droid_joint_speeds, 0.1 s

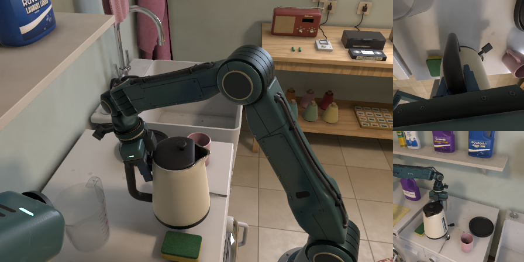R joints -28 29 92 17 70 -42, 409 170 1023, -12 -18 -98, 81 -58 0, 24. Camera -141 417 1604, 64 -46 -61, -59 -81 -1

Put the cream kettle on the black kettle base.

[-0.18, -0.05, 0.09, 0.19, -0.19, -0.90, 1.00]
